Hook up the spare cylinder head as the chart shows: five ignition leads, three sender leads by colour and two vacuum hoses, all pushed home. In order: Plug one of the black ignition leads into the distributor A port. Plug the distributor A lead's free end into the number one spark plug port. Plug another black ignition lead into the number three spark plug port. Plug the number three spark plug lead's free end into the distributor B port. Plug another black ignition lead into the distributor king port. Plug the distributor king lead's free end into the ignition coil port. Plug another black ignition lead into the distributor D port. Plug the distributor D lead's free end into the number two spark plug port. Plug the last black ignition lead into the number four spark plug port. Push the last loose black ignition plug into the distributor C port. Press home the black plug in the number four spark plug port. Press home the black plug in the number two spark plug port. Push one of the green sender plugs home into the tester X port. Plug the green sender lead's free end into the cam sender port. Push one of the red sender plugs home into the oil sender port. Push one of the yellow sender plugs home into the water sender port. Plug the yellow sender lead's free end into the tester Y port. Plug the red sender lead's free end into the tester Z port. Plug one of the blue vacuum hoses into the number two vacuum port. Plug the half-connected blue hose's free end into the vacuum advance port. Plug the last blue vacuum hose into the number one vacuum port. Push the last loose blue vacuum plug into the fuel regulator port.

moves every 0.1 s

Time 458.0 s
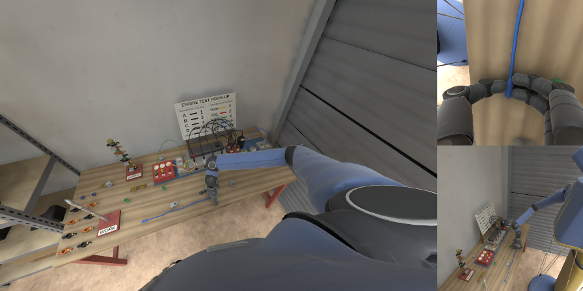C549 R493756349500600500464500593006t500484658i515512659m485513659e598640354

R500493498
R500484499t500514492i500488494m500487494
R501470500
R506461500500500501500
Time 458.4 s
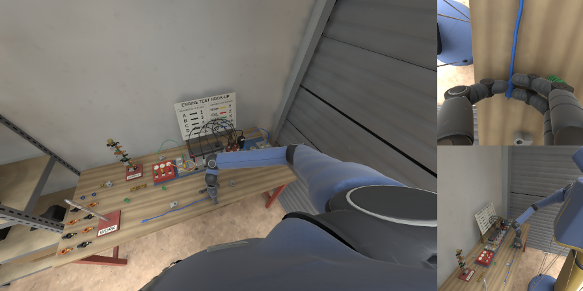C549 R493750349499600500464500593004t500485657i515512659m485513660e599638355

R522462501498500504500t500514492i500487493m500486493e538476502
R540470503496499507500e563471491
R550477504496498509500e577468480
R551481504496498510500e576468474
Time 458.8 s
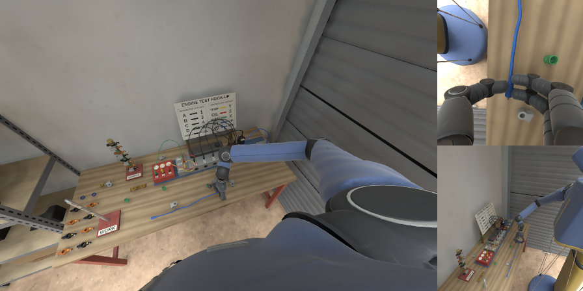C549 R505738350493600497463500593004t500485657i515511660m485513660e621627352

R551483505495499511500e574464470
R552483505495499511500
R554482506496499512500
R555483505496500512500
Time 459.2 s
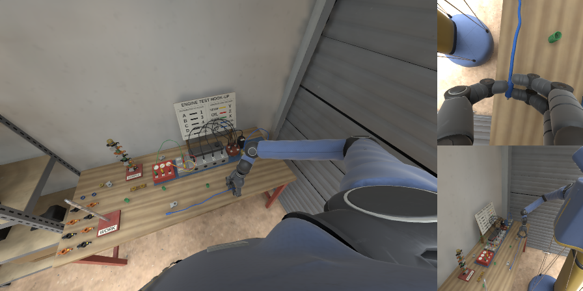C549 R528730352476597490461500592004t500485658i515511660m485513660e648612339

R557482506497502513500
R557481507498505513500
R558480507499507514500
R557480507500510515500
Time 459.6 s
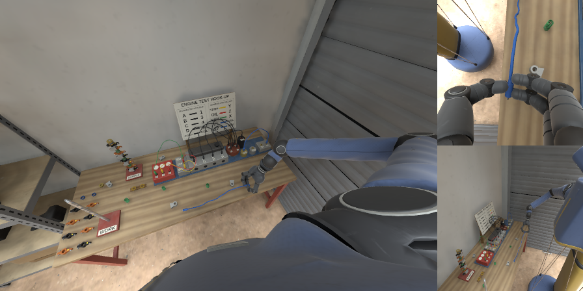C549 R550722355459591489467497594004t500485658i515511660m485513660e671592323

R558480508501513515500
R558480509501516515500
R559479510502518516500
R559479509503519517500
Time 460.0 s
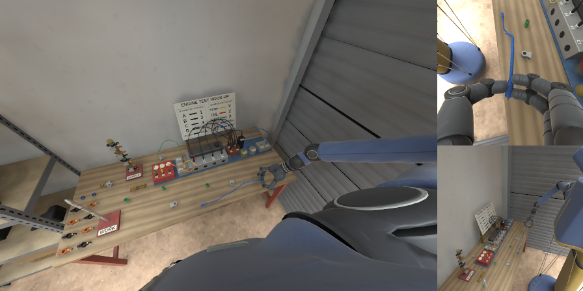C549 R573714360441581501490491599004t500485658i515511660m485513660e684567307

R559479508503519517500
R559479508503520516500
R559479509503520516500
R558479508504520516500
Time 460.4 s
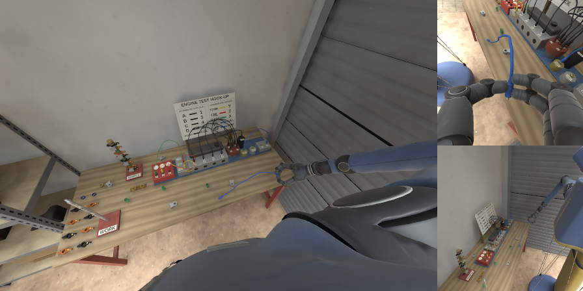C549 R597705365428566522520489597004t500485658i515511660m485513660e688550299

R559479508504520516500e503492491
R558479507504520517500e503504492
R557479509504520517500e501511498
R557481509504521517500e500519501
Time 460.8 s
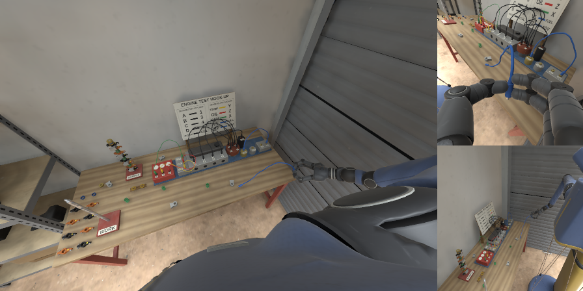C549 R621697370425548545548493588004t500485658i515511660m485513660e688546296

R551482514504523516500e500526506
R523495528504522513500e497536509
R494507542505521509500
R474517552506521506500
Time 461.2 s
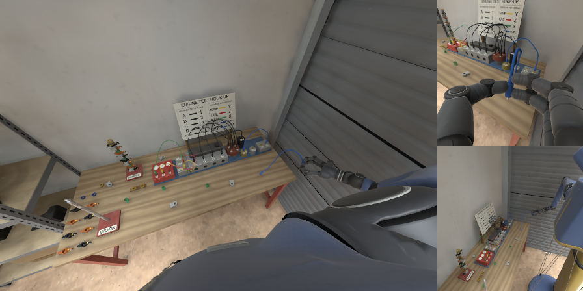C549 R632694382434533568572500570004t500485658i515512660m485513660e687557299

R469519553506520505500
R467519554507520504500
R467519553507520504500
R466519553508520503500e476565523
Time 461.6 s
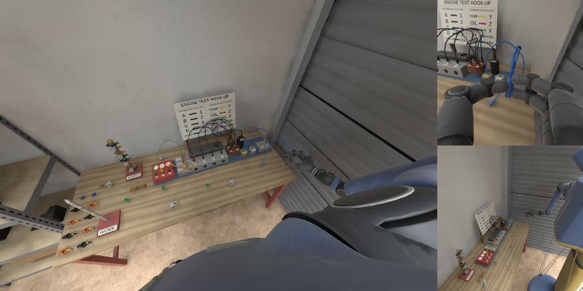C549 R620702405453523585588501548004t500485658i515511660m485513660e683578305

R466518553508520503500e471566525
R465518554508520503500
R466519553508520502500
R468519550508519501500
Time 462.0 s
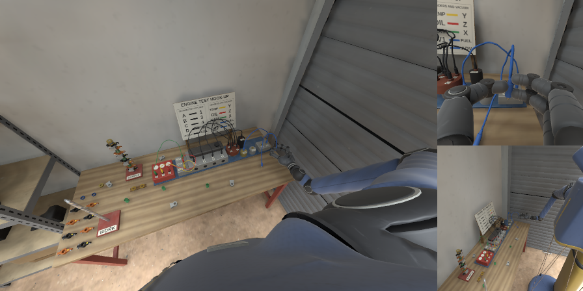C549 R607710428476511597597500524004t500485657i515511660m485513660e670605314

R470519547508518501500e450566522
R474521545506516500500e447561522
R477523545505514499500e445556519
R485524541504510498500e451545515
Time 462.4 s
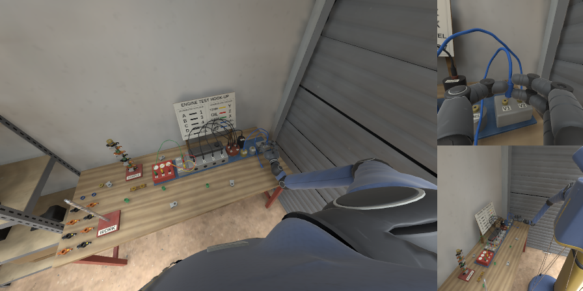C549 R598719448497501600600499503004t500485657i515511660m485513660e650629322

R493521535502505497500e462531513
R499514525500502497500e476517510
R500509515499501498500
R499504507
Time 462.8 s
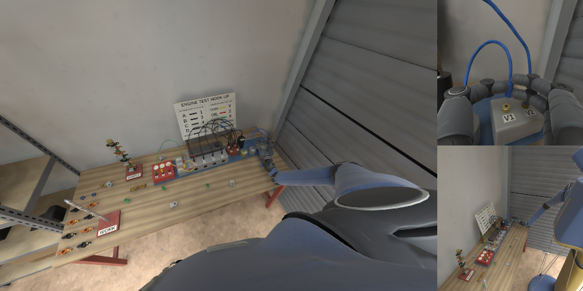C549 R597726458501499600600496499004t500485657i515511660m485513660e639638326

hold
hold
hold
hold
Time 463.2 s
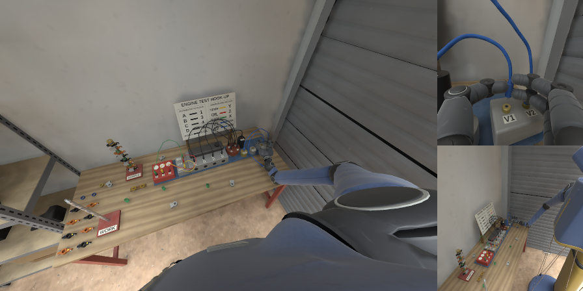C549 R597727460501500600600496499004t500485657i515511660m485513660e639638327

hold
hold
hold
hold
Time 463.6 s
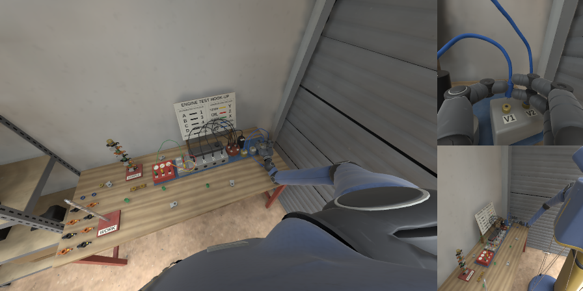C549 R597727460501500600600496499004t500485657i515511660m485513660e639638327

hold
hold
R498503498500500499500
R498508496501500498500
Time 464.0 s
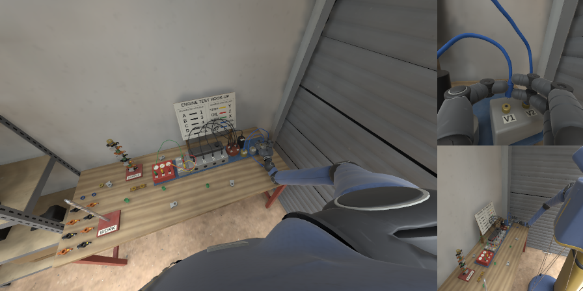C549 R597728460501500600600495499004t500485657i515511660m485513660e638639327

R498508496501500498500
R498503499
R500501501
R499502501
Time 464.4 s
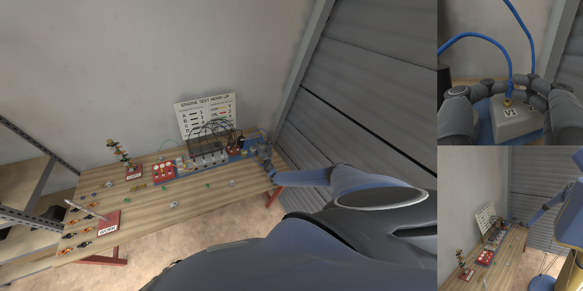C549 R596731460501499600600493499004t500485657i515511660m485513660e636642326

R499503500
R499502499
hold
hold
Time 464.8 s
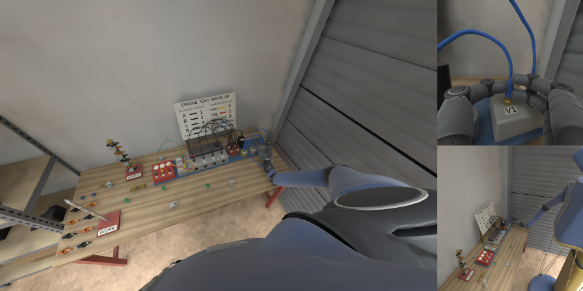C549 R596732460501499600600493499004t500485657i515511660m485513660e634643326

hold
R500498499
hold
hold
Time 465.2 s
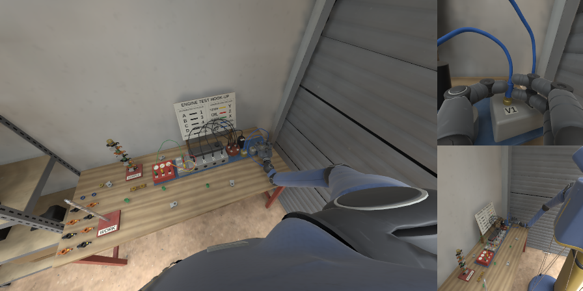C549 R596732460501499600600493498004t500485657i515511660m485513660e634643326

hold
hold
hold
hold
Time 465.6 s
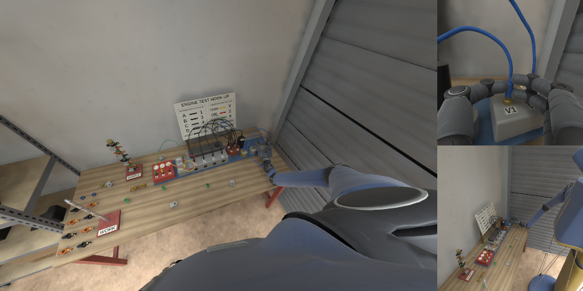C549 R596732460501499600600493498004t500485657i515511660m485513660e634643326

R499498500
R499499500
R498500500
R499500499
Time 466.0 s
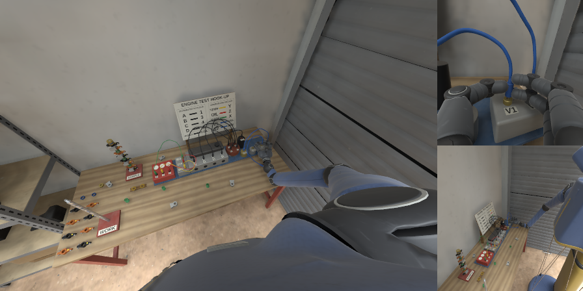C549 R596733461501499600600493498004t500485658i515511660m485513660e634643326

hold
hold
hold
hold
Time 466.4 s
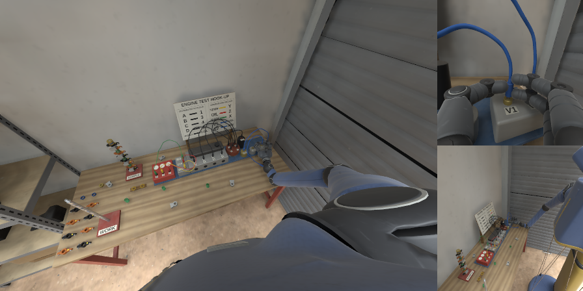C549 R596733461501499600600493498004t500485658i515511660m485513660e634643326

hold
hold
R500501500
R500503500
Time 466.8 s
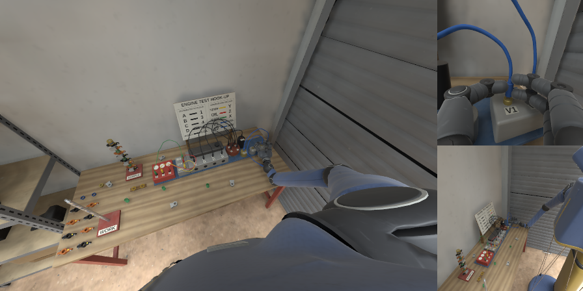C549 R596733461501499600600493498004t500485658i515511660m485513660e633644326

R500505500
R500505499
R499506499
R499507498
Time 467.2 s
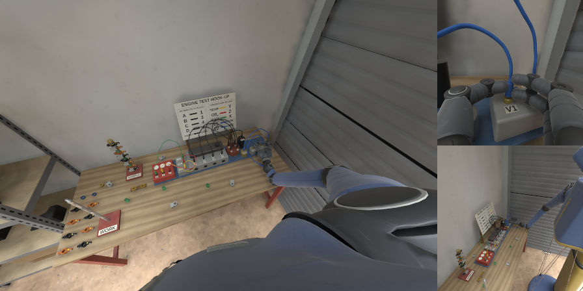C549 R596734462502500600600493498004t500485657i515511660m485513660e633645327

R500507498e494510495
R500504498e496509493
R500501498e497506495
R499499499
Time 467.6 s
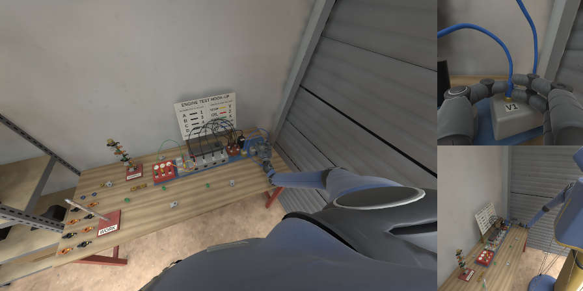C549 R597735462502500600600494498004t500485658i515511660m485513660e633646325

hold
hold
hold
Rt500509494i500493495m500492495
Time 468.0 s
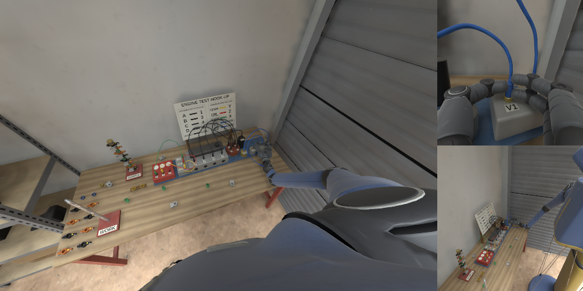C549 R596735461502500600600493498004t500485657i515511660m485513660e633646325

Rt500499499i500503498m500501498
Rt500492502i500509500m500508500
Rt500491502i500510500m500509500
Rt500491502i500509501m500509501
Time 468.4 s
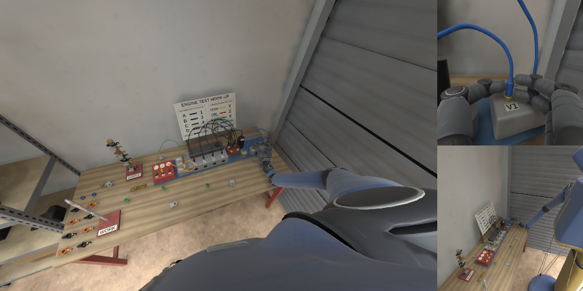C549 R596735461502500600600493498016t500480659i515518659m485518660e632646324

Rt500497500i500504501m500504501
Rm500501500
Rm500499500
R500497498t500501500
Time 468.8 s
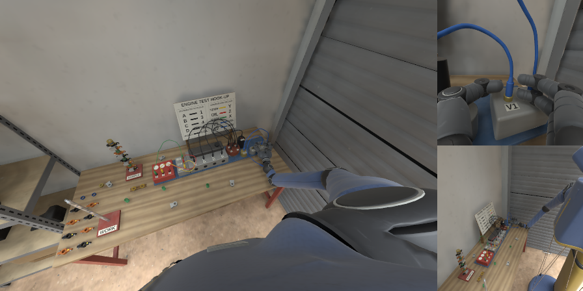C549 R596735461501500600600493498023t500476659i515522660m485522660e632646324

R500497496
R500496489
R499493480
R499484468
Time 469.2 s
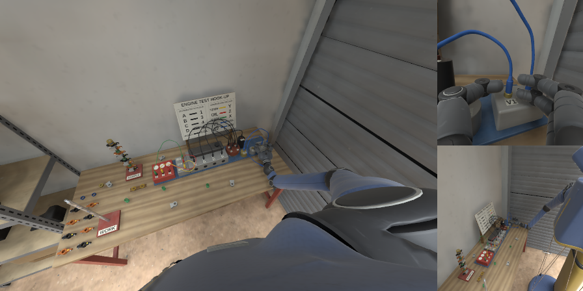C549 R596734455502500600600493498022t500477659i515522660m485522660e635645322

R500477463500497501500e531480490
R501479472498487504500e536468495
R502487486495477505500
R503494493489473502500
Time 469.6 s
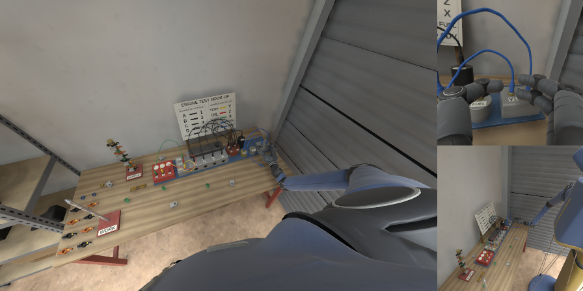C549 R596727446481505598598499519022t500477659i515522660m485522660e650632320

R502500492484472497500
R502500490481472493500
R501502487480473490500
R501502484480474488500e522444510
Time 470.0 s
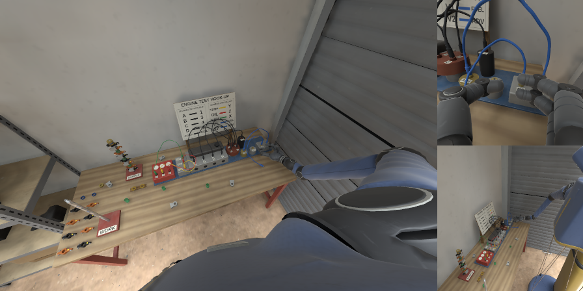C549 R595729441450532580585499553022t500477659i515522660m485522660e664609321

R501503483480475486500e516448511
R501502483480477484500
R499503482481479483500
R498503481481482481500
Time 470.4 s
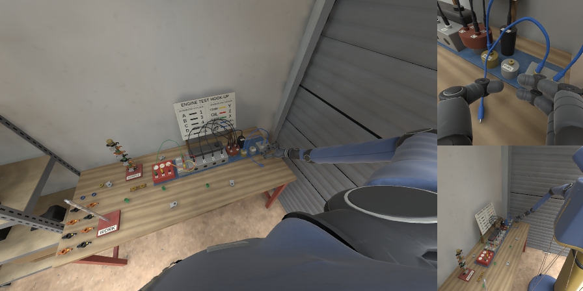C549 R595732433440561552565499576022t500477659i515522660m485522660e669591325

R498504480481485478500
R496504478481489476500
R496506475480493473500
R495507473480497471500e479494531
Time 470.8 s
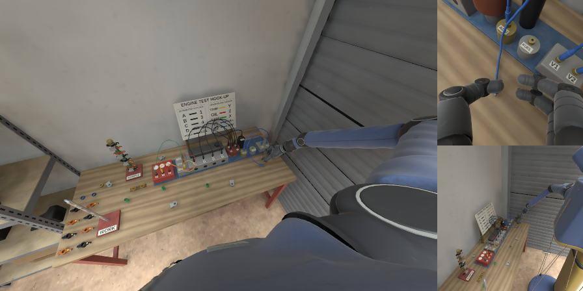C549 R594736422460588526554500584022t500477659i515522660m485522660e668582330

R494508473480499471500e469501540
R495507478484499475500
R497505486488499481500
R499503492493500488500
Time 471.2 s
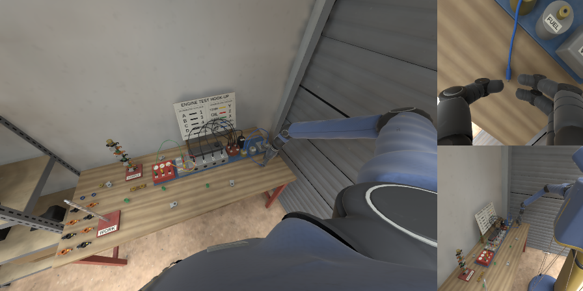C549 R593740414488599507553500585022t500477659i515522660m485522660e659583342

R499500497496500494500
hold
hold
R499500499
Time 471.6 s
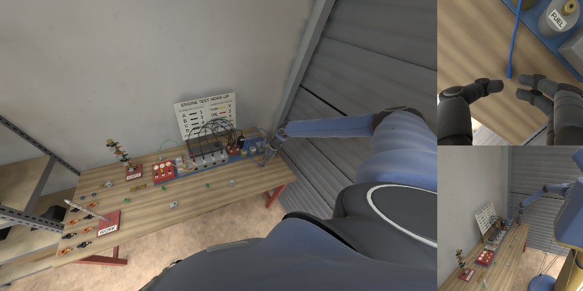C549 R593740413491599505553500585022t500477659i515522660m485522660e656584345

R495509500499499497500
R492518501497498495500
R489525502497498494500
R491527502497499494500e470519521
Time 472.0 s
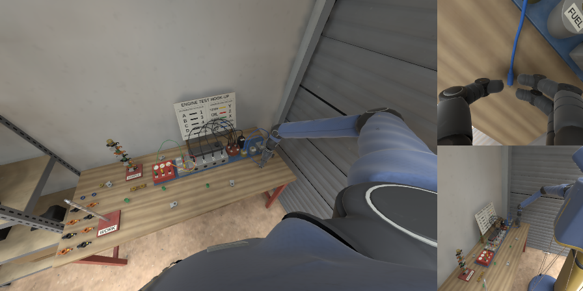C549 R591749414497600501551500586022t500477659i515522660m485522660e649589350

R494524500498499496500
R497517500
R500510498
R499506498
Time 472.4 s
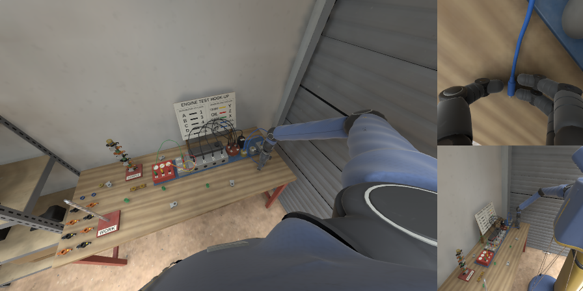C549 R590756414500600500551500586022t500477659i515522660m485521660e643594354

hold
hold
R497501500
R496500501
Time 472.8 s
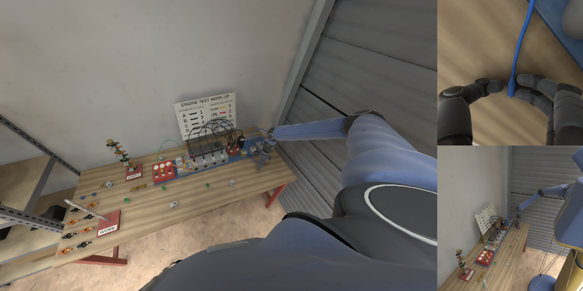C549 R590756415500600500551500586021t500477658i515522660m485521660e642594355

R496500501
Ri500500501m500501501
Rt500499501
hold
Rt500503501i500496501m500497501
Rt500504500i500495500m500496500
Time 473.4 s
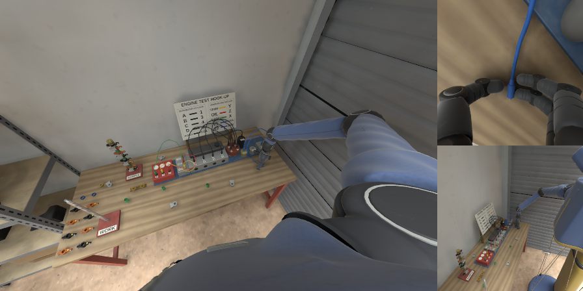C549 R589756415500600500551500586019t500478658i515520660m485520660e642594355

Rm500495500
Rt500504500i500495500m500495500
Ri500495500m500496500
Rt500503501m500496501
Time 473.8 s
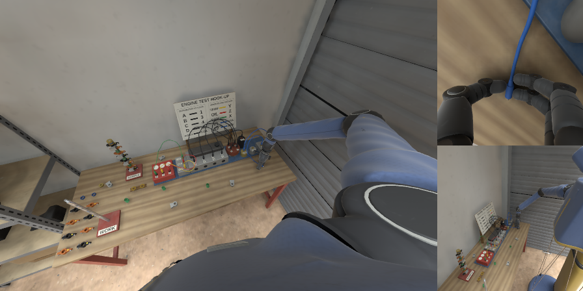C549 R589756415500600500551500586010t500482658i515514660m485515660e642594355

Rt500498500i500495500m500500501
Rt500498500i500495500m500501500
Rt500499500i500499500m500499500
Rt500507497i500497498m500495498
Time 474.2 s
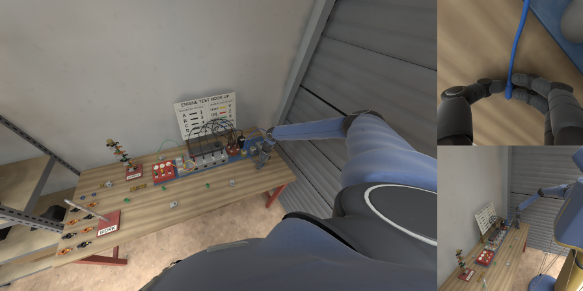C549 R589756415500600500551500586009t500481658i515511660m485515660e642594355

R500499498t500513494i500493495m500491496
R500494498t500517491i500489493m500487493
R500485498
R500471499i500488494
